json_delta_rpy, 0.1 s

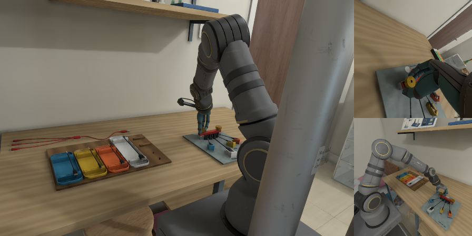R 495 -201 50, -1 1 -100, 50 -87 -1, 30, tips 13 18 105, 20 60 105, 5 60 105. Base. Camera -179 406 409, 77 -54 -33, -55 -83 9

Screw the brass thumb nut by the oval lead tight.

{"arm": {"position": {"x": 0.4, "y": 0.1, "z": 0.1}, "rotation": {"roll": -0.4, "pitch": 0.2, "yaw": 6.2}}}
